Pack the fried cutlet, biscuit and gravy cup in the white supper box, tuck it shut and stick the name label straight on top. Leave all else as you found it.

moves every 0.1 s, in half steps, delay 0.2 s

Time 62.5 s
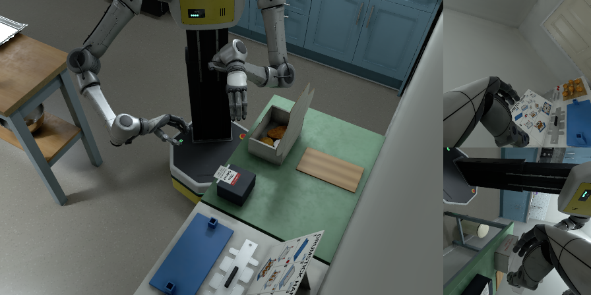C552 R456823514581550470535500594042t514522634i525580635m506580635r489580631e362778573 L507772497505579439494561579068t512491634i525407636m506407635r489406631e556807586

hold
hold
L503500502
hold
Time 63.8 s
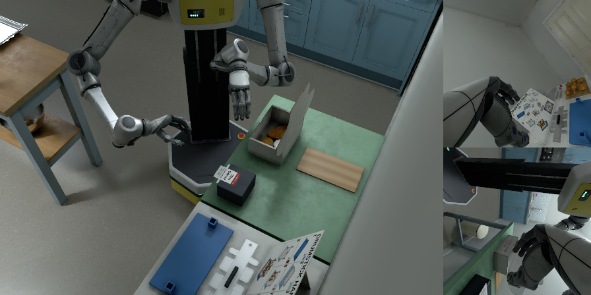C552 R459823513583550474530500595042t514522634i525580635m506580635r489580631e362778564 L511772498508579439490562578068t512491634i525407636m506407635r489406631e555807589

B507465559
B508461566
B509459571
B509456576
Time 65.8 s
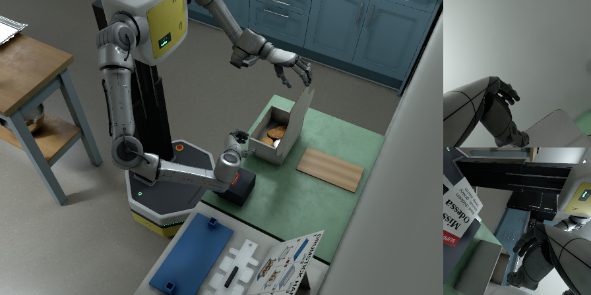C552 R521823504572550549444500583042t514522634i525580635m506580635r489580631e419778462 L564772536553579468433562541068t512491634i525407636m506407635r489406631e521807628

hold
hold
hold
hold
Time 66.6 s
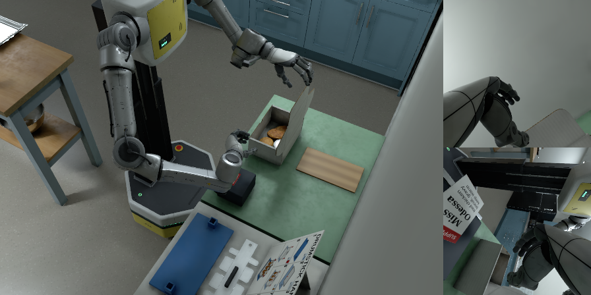C552 R521823505571550549443500582042t514522634i525580635m506580635r489580631e419778461 L565772536553579468432562540068t512491634i525407636m506407635r489406631e521807627

R535520551 L506512501501500503500t501495500i500504500m500505500r500505500
R544526560500498500500 L509514501502498504500m500505500r500505500
R541528556 L511514502502498504500t501496500i500504500m500505500r500505500
R529532545 L509514501502498504500t501496500i500504500m500505500r500505500
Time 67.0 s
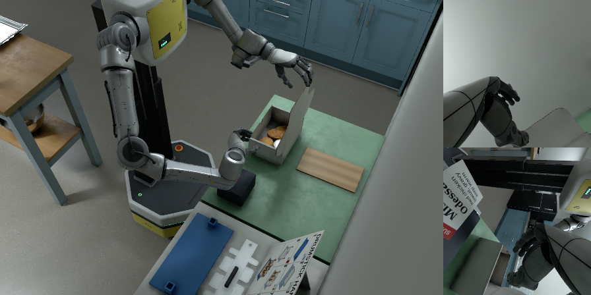C552 R525825510571550549443500582042t514522634i525580635m506580635r489580631e423780463 L565773536552579469432561541063t512489634i525409636m506409635r489410631e521807628

R516536532 L506514501t501496500i500504500m500505500r500505500
R503532518 L503514499501500503500t501496500i500505500m500505500r500505500
R499526506 L502516501t501496500i500505500m500505500r500505500
R499518502 L502516501501500503500t501496500i500506499m500505500r500505500
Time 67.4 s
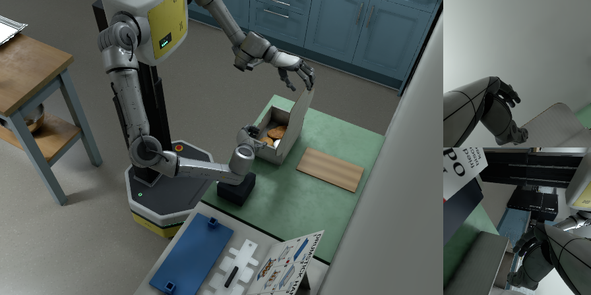C552 R532833519571550550442500582042t514522634i525580635m506580635r489580631e431785469 L568777536550581471430558541053t513484634i525414636m506416635r489416631e520807627

R501510503 L503516502t501496500i500506499m500505500r500505500
R501504503 L503516502t501496500i500505500m500505500r500505500
L503518502t501496500i500504500m500505500r500505500
L502518501502498501500t501496500i500504500m500505500r500505500
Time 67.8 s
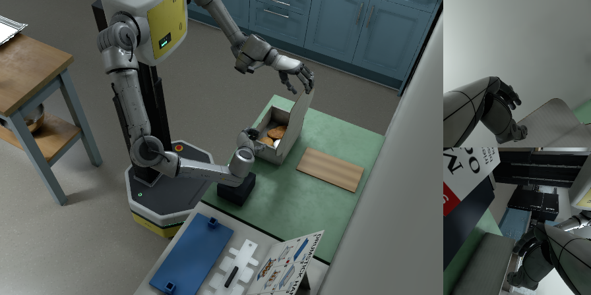C552 R532837520571549550442500582042t514522634i524580635m506580635r489580631e432787471 L568781535549582472429557541041t514479634i525421635m506422635r489422631e519808628

Ri502500501 L501516503t501496500i500504500m500505500r500505500
R499502502 L499516502t501496500i500504500m500505500r500505500
L498516503t501496500i500504500m500505500r500505500e500502512
L500516504t501496500i500504500m500505500r500505500
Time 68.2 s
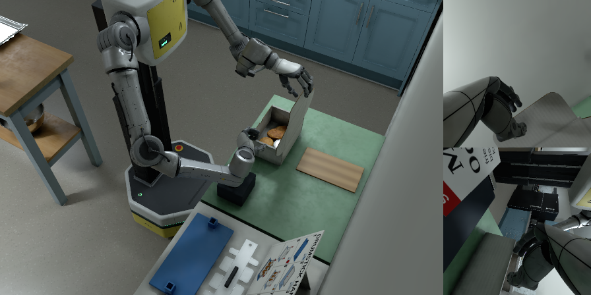C552 R532837520571550550442499582042t514522634i524580635m506580635r489580631e432787471 L569785535549583473428556541029t515473634i525427635m506430635r489429631e517810630

Ri502500500 L502516504t501496500i500504500m500505500r500505500
L501510503t501496500i500504500m500505500r500505500
Ri503501500 Lt501496500i500504500m500505500r500505500
Lt501496500i500504500m500505500r500505500
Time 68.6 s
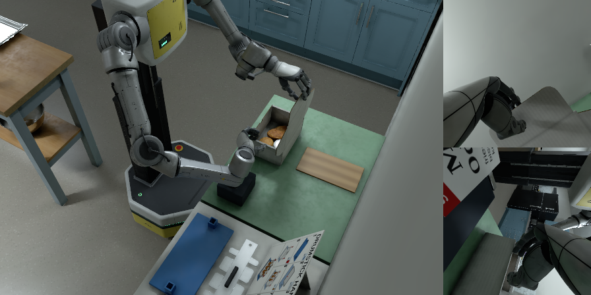C552 R532837520571550550442499582042t514522634i524579636m506580635r489580631e432787471 L569789535549583473428556541019t515469634i525432635m506435635r489435631e517810632

Lt501496500i500504500m500505500r500505500
Lt501496500i500505500m500505500r500505500
Lt501496500i500505500
L493500505498500499500t500501500i500505500r500500499
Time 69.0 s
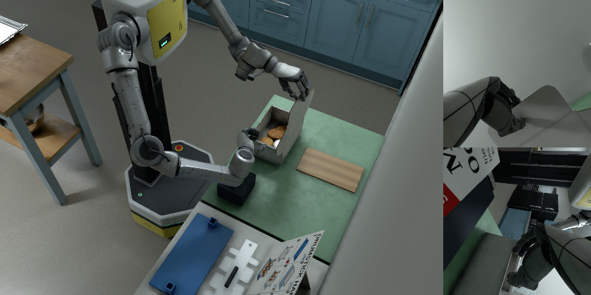C552 R532837520571549550442499582042t514522634i525579635m506580635r489580631e432787471 L569789535549583473428556541009t516464634i525437635m506442635r489441632e517811632

L488502509i500505500m500501500
L481504512498500499500t501494499i500502499m500502499r500502499
L481508512498500496500t502483495i499506497m500504498r500502499
L488514509492500486500t503475491i498510495m500507496r500503499
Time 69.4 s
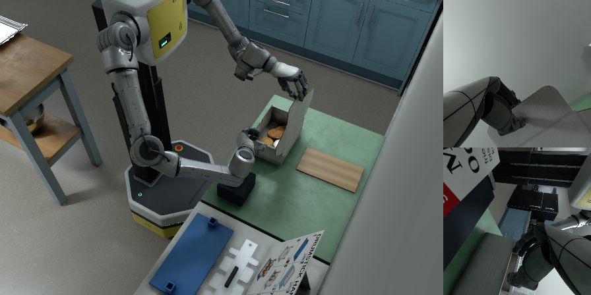C552 R532837520571549550442499582042t514522634i525579635m506580635r489580631e432787471 L568789536549582472428557541005t516464634i525442636m506444636r489442631e516811633

L494520506486500476500t502476490i498511495m500508495r500504498
Ri502501501 L498528503483500469500t502478491m499509495r500505498
L503538502480500467500t502479492m499510495e469518549
L508546498481500468500t502479492i497512495m499509496r500504498e474514545
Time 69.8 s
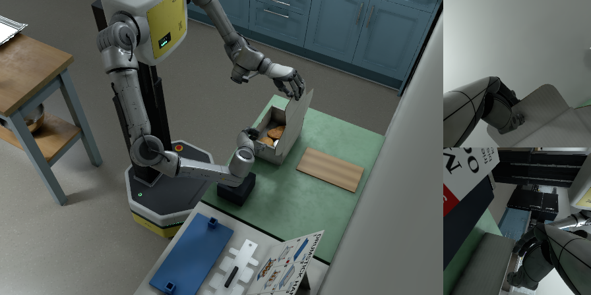C552 R532837520571549550442499582042t514522634i525579635m506580635r489580631e432787471 L565791538557576468434566537000t517458633i525443635m507444635r489442631e511815638

Ri502503500 L509552496482500471500t502480492e480510535
L510550494485500475500t502480492e489506523
L510546494489502480500t502480491r500503499e500502516
L510542494492502486500t502479491r500502500
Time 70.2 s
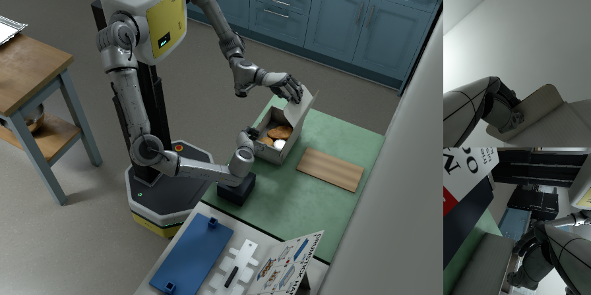C552 R532837520571549550443499582042t514522634i525579636m506580635r489580631e432787471 L566796537573555459452583527000t518456633i525443635m507443636r488442631e506818647

L510540494493502489500t502479491r500501500
L513536494494500490500t502478490i498511495
L513534494497500494500t502477490r500501500
L509526496t502477490
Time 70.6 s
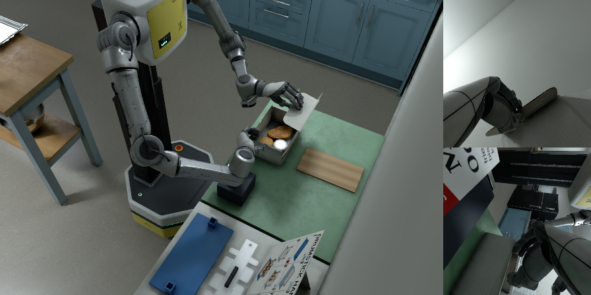C552 R532837520571550550442499582042t514522634i525579635m506580635r489580631e432787471 L568804536579542455463591521000t517458633i525444635m507443636r488443631e506818649

L503514499t502478490
L489498507504502509500t502478491m498512495r500503499
Ri502502501 L476484514506502513500t502478491
L471478518506500513500t502478490
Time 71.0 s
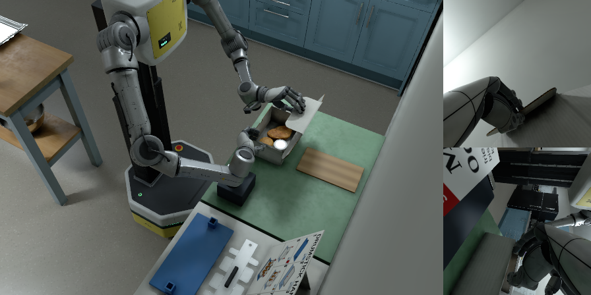C552 R532837520571550550442499582042t514522634i525579635m506580635r489580631e432787471 L570807535581537454468593519000t517457633i526442635m508441636r488442632e508817649

L468476519506500513500t502478490
L469476517507500511500t502477490
L472480516506500510500t502477490
L482488511t502477490i497510496m500509496
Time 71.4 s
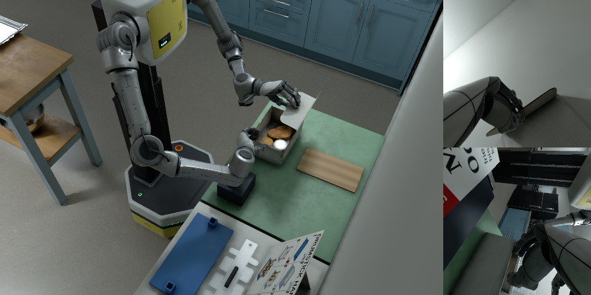C552 R532837520571549550442499582042t514522634i525579636m506580635r489580631e432787471 L564803538577545456461589522000t517458633i526443634m506443636r488443631e503819651

L493496505t502477490
Lt502477490
Lt502477490
Lt502482493i499508497m499507497r500501500
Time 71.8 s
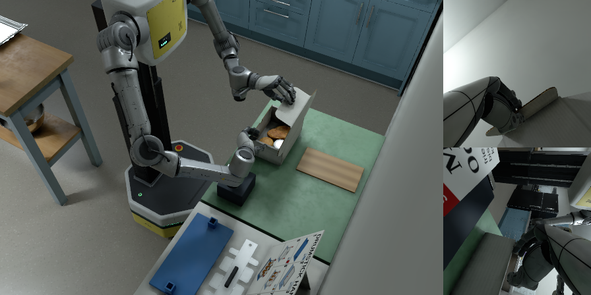C552 R532837520571549550442499582042t514522634i525580636m506580635r489580631e432787471 L560800540575549457457587525000t517458633i524443635m507443636r488443631e499821652

L499498502t500494498i500503499m500502499
R499502502i502503500 L498498503t500501500i500499500m501500500r500499500
L495496504m500499500
L492494507i499499500r500499500
R499500502i502502500 L482486511t500500499i500499500m500499500r500499500
R499496502 L474480517t500503500i500497500m500497500r500497500e493500508
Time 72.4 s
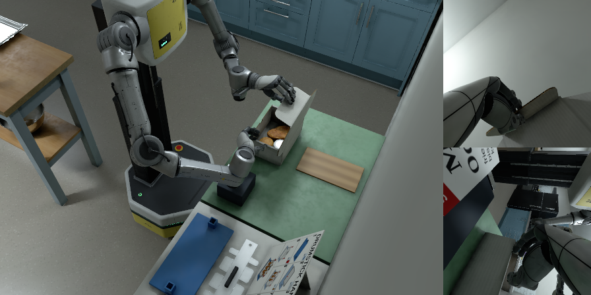C552 R532837520571550550442499582042t514522634i525580635m506580635r489580631e432787471 L560799541575550457457587525002t517460634i525442635m507442636r488442632e498821652

R498494503 L464474523t499507500i500493500m500491499r500491500e490502510
R498492503 L456468528t498510501i500490500m500488499r500488500e481504512
R498488503i500501500 L456466528502502501500t498511501i500488501m500488500r500487500e483504513
R498482499i499500500 L464466530505506499500t498512500i500488500m500489500r500489500
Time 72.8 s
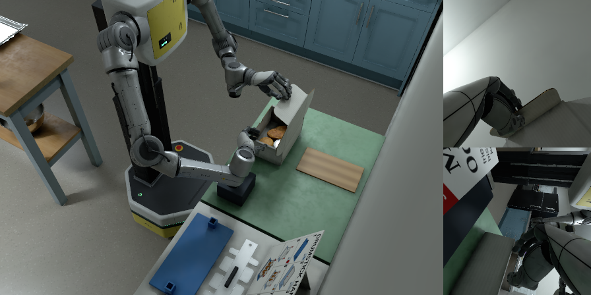C552 R532836520571550550442500582043t514522634i526581635m506580635r489580631e432787470 L554795544575550457457587525012t516464633i525436635m507435635r488436632e495822655

R492480486i498498500 L480470539515518495500t498510500i500490500m500491500r500490500
R488478470 L495472548526532492500t499505500
R488476456503502499500 L510478550534542490500e605428614
R495476444505504499500 L520484549537546489500e625394623
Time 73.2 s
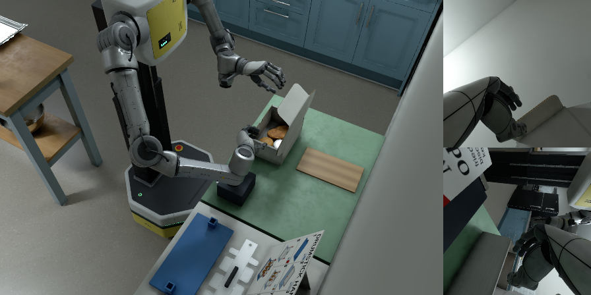C552 R532833518571550550443500582043t514522634i526581635m506580635r489580631e431785469 L547789550573551455460586532037t514477634i525423635m507423635r488423632e496821661

R505478440506504497500 L527488548537548489500e621368621
R510478439507506492500 L529492545537548489500e609348612
R511474437505506491500 L531494541535548488500e594334596
R508472438503506490500 L533496542535548488500
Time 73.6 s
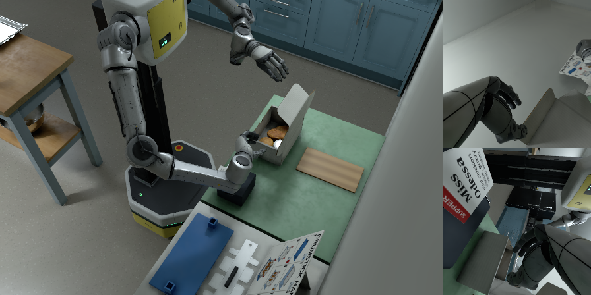C552 R531828507572547550444498583042t514522634i525580635m506580635r489580631e429782466 L551786560561559447483575564042t514478634i525421635m507420635r488419632e519800686

R506472439501508491500 L536502542536548486500
R503470439501510491500 L538506543536550486500
R505472440501510494500 L542512543533550487500
R510474448500508496500 L548518544530550485500
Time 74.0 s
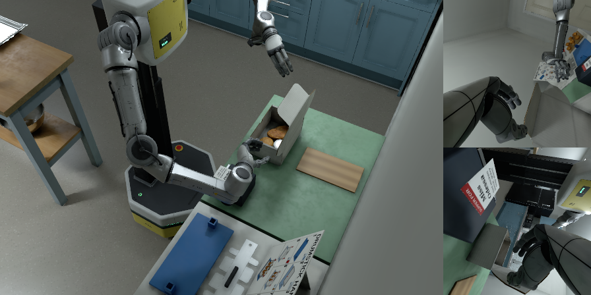C552 R533822493578541548448499585042t514522634i525580635m506580635r489580631e429780464 L557786568548568444516555582042t514478634i525421635m507420635r488419632e536765703

R521480468499506497500 L556536547523552481500
R531490490501504498500 L561556550516552477500
R522494501 L568578551503552474500
R507496504500502500500 L572592547490550473500
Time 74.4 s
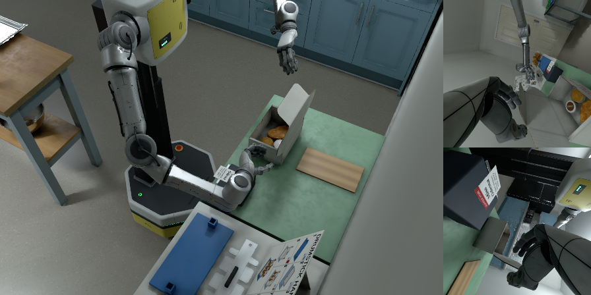C552 R537817482582538543453500588042t514522634i525580635m506580635r489580631e432778464 L568793578536573442557531576042t514478634i525421635m507420635r488419632e543739704

L573586542479546472500
L571568537473544471500
L571548532474544469500
L568534526478544466500
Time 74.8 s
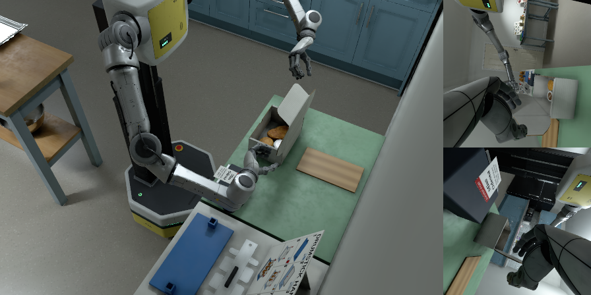C552 R540817482582538543454500589042t514522634i525580635m506580635r489580631e433778464 L582808586527562427583523551042t514478634i525421635m507420635r488419632e543751700

L561524510481542468500
L549518491487538471500
L522514471492524482500
L498510460498510492500
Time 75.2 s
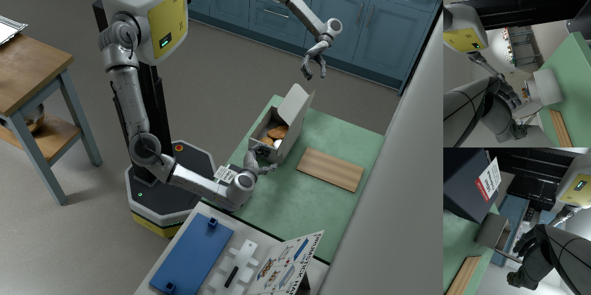C552 R540817482582538542454500589042t514522634i525580635m506580635r489580631e433778464 L596814592512541410598509517042t514478634i525421635m507420635r488419632e549763684

L491506472502502497500
L493502492
hold
L497500501
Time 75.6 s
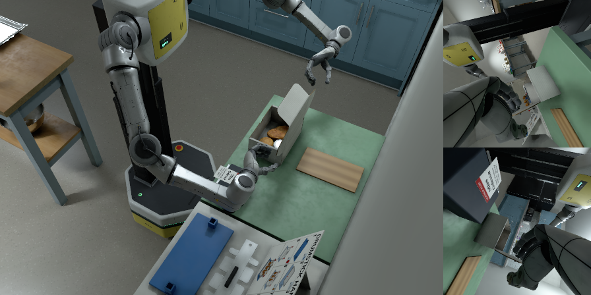C552 R540817482582538543454500589042t514522634i525580635m506580635r489580631e432778464 L599816585505537407600500505042t514478634i525421635m507420635r488419632e552766672

hold
hold
L495498497
hold
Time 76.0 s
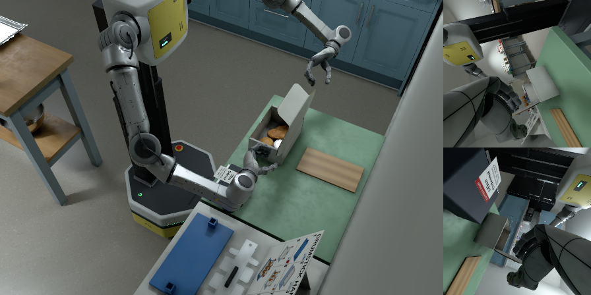C552 R539817482582538543454500589042t514522634i525580635m506580635r489580631e433778464 L598817585505537407600500506042t514478634i525421635m507420635r488419632e552766672

hold
hold
R507500516t501504500i500497500m500497500r500496500 L487500486t501496500i500503500m500504500r500504500
R515502530t501505500i500495500m500495500r500495500 L479502472t501494500i500504500m500505500r500506500
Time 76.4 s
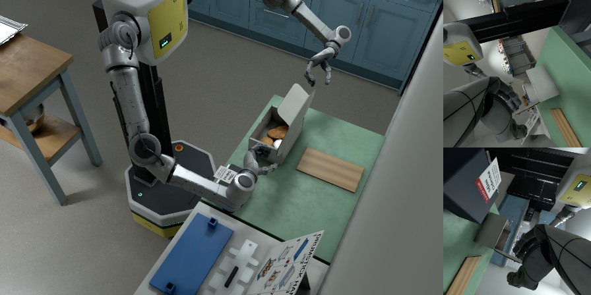C552 R539817482582538543454500589042t514522634i525580635m506580635r489580631e432778464 L598817585505538407600500506042t514478634i525421635m507420635r488419632e552766672

R518502536t501505500i500495500m500495500r500495500 L476502465i500504500m500505500r500506500
R517500535t501505500i500495500m500495500r500495500 L478500466t501496500i500504500m500505500r500506500
R516498537t501504500i500495500m500495500r500495500 L477498468t501496500i500504500m500505500r500506500
R516498537t501504500i500495500m500495500r500495500 L477496468i500504500m500505500r500506500
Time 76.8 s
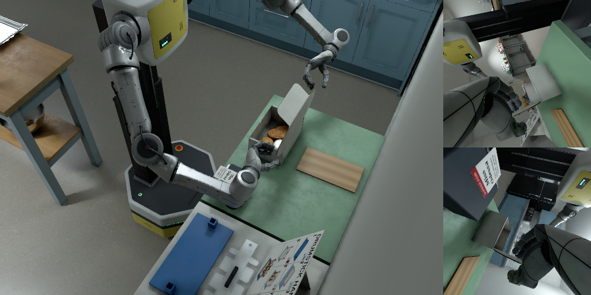C552 R543817487582538543454500589033t515526634i525575635m506575635r489575631e434779465 L595817580505538407600500505032t515473634i525424635m507425635r488425632e552767671

R517498535t501504500i500495500m500495500r500495500 L477496468t501496500i500504500m500505500r500506500
R516498532t501504500i500495500m500495500r500495500 L479498469t501496500i500504500m500505500r500506500
R509498521t501504500i500495500m500495500r500495500 L486498480t501496500i500504500m500505500r500506500
Rt501504500i500495500m500495500r500495500 Lt501496500i500504500m500506500r500506500
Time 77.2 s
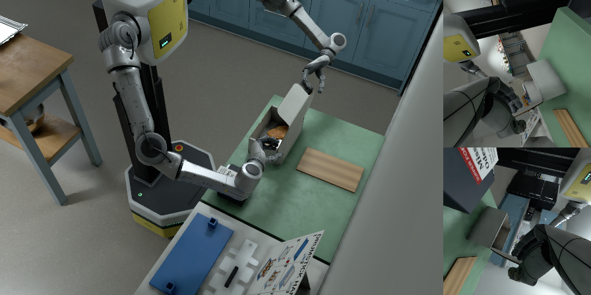C552 R547818494582538543454500589022t515531634i525569635m506569635r489569631e437780467 L591817573505538407600500506023t515469634i525429635m507431636r488432632e552768670

Rt501504500i500495500m500495500r500495500 L496498500t501496500i500504500m500506500r500506500
Rt501504500i500494500m500495500r500495500 Lt501496500i500504500m500506500r500506499
Rt501505500i500494500m500495500r500495500 Lt500501500i500505500m500506500r500501499
Rt500499500i500494500m500499500r500494500 Li500505500m500501499
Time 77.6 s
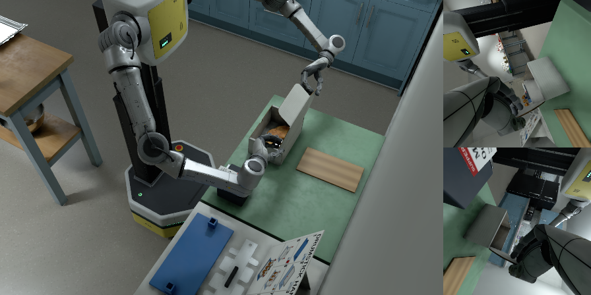C552 R548818497582538543454500589011t516536634i525563636m506563635r489562632e438781468 L590817570505538407600500506012t516465634i525435635m507438636r488439632e552768670

Rt500504499i500498499m500499499r500498499 Li500505500
R497498501t501511496i499497497m500498498r500497499 L496498500500498500500i500505500
R492498507498506499500t502517494i498495497m500496498r500497499 L487498502500494500500t500498500
R485498514499512497500t501515495r500497499 L478496506498488499500t501493499i500502499m500502500
